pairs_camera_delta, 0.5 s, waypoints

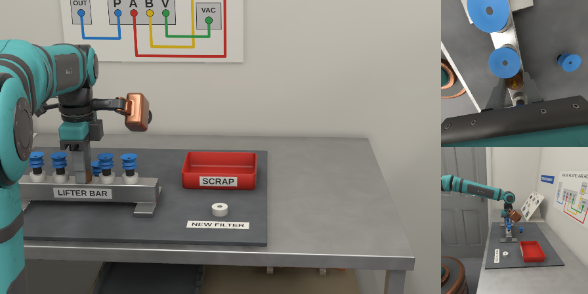R -280 54 1296, 1 92 38, 7 -38 92, 31. Camera 616, -1 -93 -38

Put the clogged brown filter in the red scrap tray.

position x=+2 y=-45 z=-17 grip=-4
